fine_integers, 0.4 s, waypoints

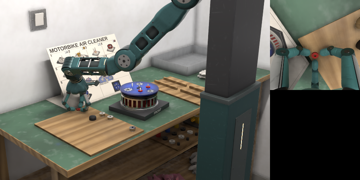R 565 112 807, 0 0 -100, -53 85 0, 30, tips 0 -23 136, 20 12 137, -20 12 136. Base. Camera -730 1197 1541, 62 -70 -36, -75 -66 0
56513,11237,80692,8617,-30187,31,3040,0,-2346,13648,2037,1176,13652,-2037,1176,13641,0,0,0

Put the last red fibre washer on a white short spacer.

56484,11234,80515,8610,-30162,33,1913,0,-1668,13637,1505,850,13644,-1494,894,13631,1,0,1
